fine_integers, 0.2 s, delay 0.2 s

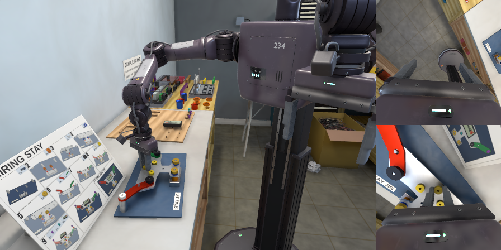R 457 -293 930, 0 0 -100, 12 -99 0, 21. L 461 303 1248, 0 0 -100, 0 -100 0, 110. Base. Camera 880 428 1441, -62 -69 -39, -74 67 -2
45704,-29279,93034,-31358,-1899,66,2053,46068,30347,124781,31411,-2,-30,11000,0,0,0

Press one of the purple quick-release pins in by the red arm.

45651,-29307,93627,-31354,-1899,106,3553,46003,30341,124776,31402,-3,-39,11000,3,3,0
